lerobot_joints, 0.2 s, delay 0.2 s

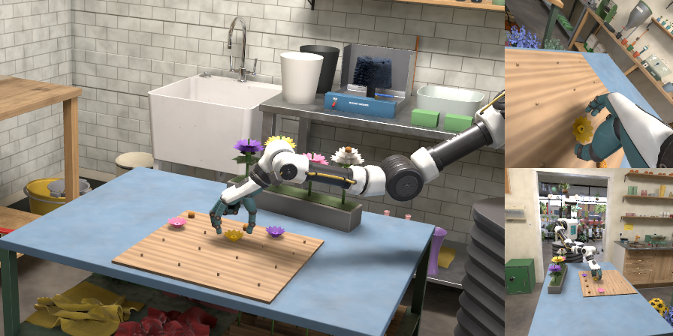R joints 51 11 51 2 -64 8, 686 -356 942, 2 0 -100, 97 -25 2, 63, tips 15 8 124, 24 85 125, 6 86 125, -10 40 66, -22 39 59. Torso joints 391. Base. Camera 1245 1324 1702, -32 -89 -32, -95 32 6
{"j1.pos": 51.2, "j2.pos": 10.6, "j3.pos": 51.3, "j4.pos": 1.9, "j5.pos": -64.3, "j6.pos": 8.1, "grip.pos": 65, "thumb_x.pos": 14.8, "thumb_y.pos": 8.1, "thumb_z.pos": 124.3, "index_x.pos": 23.9, "index_y.pos": 85.5, "index_z.pos": 125.4, "middle_x.pos": 6.1, "middle_y.pos": 86.2, "middle_z.pos": 124.9, "ring_x.pos": -9.8, "ring_y.pos": 40.1, "ring_z.pos": 65.9, "little_x.pos": -21.5, "little_y.pos": 39.2, "little_z.pos": 59.4, "t1.pos": 391.2, "forward.pos": 0.0, "left.pos": 0.0, "turn_left.pos": 0.0}

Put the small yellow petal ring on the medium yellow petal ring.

{"j1.pos": 51.0, "j2.pos": 10.5, "j3.pos": 50.1, "j4.pos": 1.8, "j5.pos": -62.8, "j6.pos": 7.5, "grip.pos": 41, "thumb_x.pos": 14.8, "thumb_y.pos": 18.4, "thumb_z.pos": 124.3, "index_x.pos": 23.9, "index_y.pos": 75.7, "index_z.pos": 125.5, "middle_x.pos": 6.1, "middle_y.pos": 76.5, "middle_z.pos": 124.9, "ring_x.pos": -9.8, "ring_y.pos": 40.2, "ring_z.pos": 66.0, "little_x.pos": -21.3, "little_y.pos": 39.2, "little_z.pos": 59.5, "t1.pos": 391.2, "forward.pos": -0.1, "left.pos": 0.0, "turn_left.pos": 0.0}
